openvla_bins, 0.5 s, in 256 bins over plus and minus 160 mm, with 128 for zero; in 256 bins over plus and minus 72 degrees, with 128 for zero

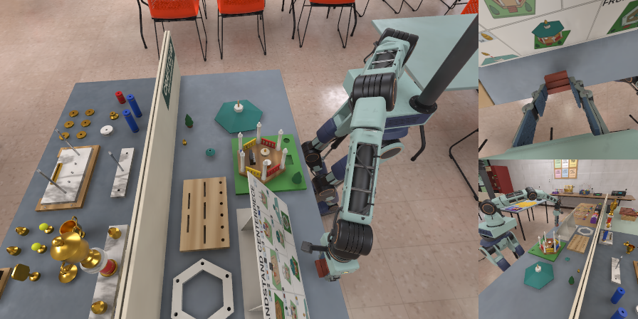R 269 326 779, 9 57 82, -12 -81 57, 49. Base. Camera 1659, -2 -58 -82

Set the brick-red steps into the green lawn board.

128 128 128 128 128 128 73 124 69 128
